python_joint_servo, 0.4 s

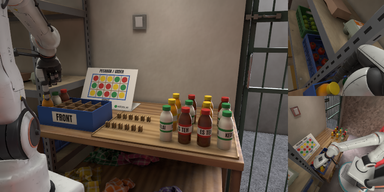R joints -36 -6 120 11 37 -42, 443 352 141, 1 0 -100, 59 81 1, 15, tips 22 41 177, 22 90 178, 10 64 89, -14 61 80, -31 59 72. Torso joints 385. Camera -200 -496 379, 86 45 -25, 46 -89 0
arm.servo_j([-0.625, -0.105, 2.091, 0.196, 0.643, -0.734])
arm.gripper.move(0.015)
arm.move_thumb(0.022, 0.041, 0.177)
arm.move_index(0.022, 0.090, 0.178)
arm.move_middle(0.010, 0.064, 0.089)
arm.move_ring(-0.014, 0.061, 0.080)
arm.move_little(-0.031, 0.059, 0.072)
torso.move(0.385)

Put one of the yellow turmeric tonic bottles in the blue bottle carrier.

arm.servo_j([-0.571, -0.144, 2.073, 0.192, 0.727, -0.804])
arm.gripper.move(0.024)
arm.move_thumb(0.022, 0.032, 0.177)
arm.move_index(0.022, 0.100, 0.178)
arm.move_middle(0.010, 0.063, 0.095)
arm.move_ring(-0.014, 0.061, 0.084)
arm.move_little(-0.031, 0.059, 0.075)
